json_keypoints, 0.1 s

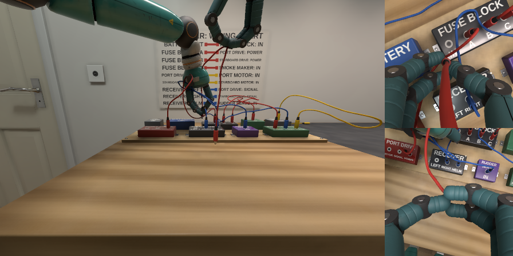R 508 -77 236, 41 14 -90, 28 -96 -2, 0, tips 0 -7 129, 12 3 130, -12 3 131. L 662 -36 85, 31 -23 -92, -49 -87 5, 0, tips 0 6 145, 12 -13 147, -12 -3 144. Base. Head 0 13. Camera 190 0 124, 98 0 -22, 0 -100 0
{"right": {"points": [459.4, -93.8, 344.2, 505.3, -67.8, 235.9, 510.9, -87.0, 235.5], "thumb": [0.0, -7.0, 129.0], "index": [11.5, 2.8, 130.0], "middle": [-11.5, 3.0, 130.8]}, "left": {"points": [624.9, -7.9, 195.7, 657.6, -44.3, 85.7, 667.3, -26.9, 84.6], "thumb": [0.0, 6.3, 144.7], "index": [11.5, -13.3, 147.3], "middle": [-11.5, -2.6, 144.1]}, "base": [0.0, 0.0, 0.000], "head": [0.000, 0.219]}

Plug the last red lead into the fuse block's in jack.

{"right": {"thumb": [0.0, -2.8, 126.2], "index": [11.5, 0.4, 128.4], "middle": [-11.5, -1.1, 128.5]}, "left": {"points": [624.8, -7.9, 195.6, 657.6, -44.3, 85.6, 667.4, -26.9, 84.6], "thumb": [0.0, -2.9, 140.2], "index": [11.5, -2.7, 143.2], "middle": [-11.5, -0.9, 142.9]}, "base": [0.0, 0.1, 0.000]}
